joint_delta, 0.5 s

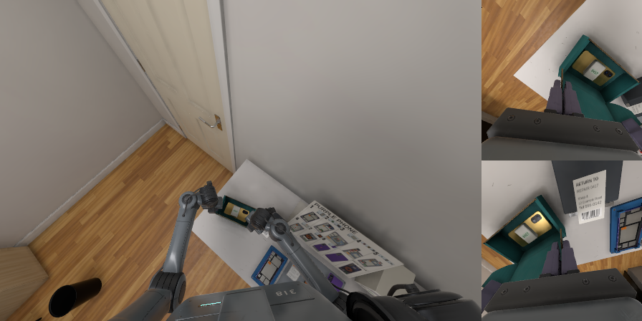R joints -24 6 -25 103 -23 -80 -79, 200 -65 973, -10 12 -99, -80 -59 1, 8. L joints -3 0 -10 84 -66 -90 -110, 306 119 974, -16 2 -99, -11 -99 0, 8. Torso joints 757. Base. Head -7 69. Camera 216 -7 1864, 36 -4 -93, -12 -99 0

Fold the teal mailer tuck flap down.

R543389611428315408299501 L538463474434471411312501 T499
